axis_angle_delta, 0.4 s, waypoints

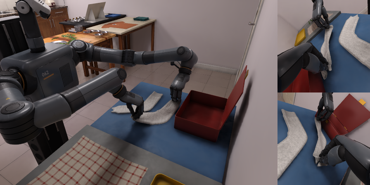R 504 37 59, 1 1 -100, 92 39 2, 0, tips 16 39 124, 24 51 125, 6 50 125, -13 48 121. L 653 226 59, 0 -2 -100, 20 98 -2, 0, tips 16 -39 125, 24 -50 125, 6 -51 126, -13 -48 121. Base. Camera 768 -577 589, -31 79 -53, 93 36 -2

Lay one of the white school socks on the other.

right position: -4.2 0.8 6.1; rotation: -0.14 -0.04 0.99 2.8; thumb: 0.5 3.2 -1.5; index: -0.1 -1.7 -0.7; middle: 0.0 -1.0 -0.5; ring: 0.0 0.0 0.0
left position: -5.2 1.7 6.1; rotation: 0.07 -0.01 1.00 2.7; thumb: 0.5 -3.3 -1.5; index: -0.1 1.8 -0.8; middle: 0.0 1.2 -0.6; ring: 0.0 0.0 0.0
base: 0.0 0.0 0.0
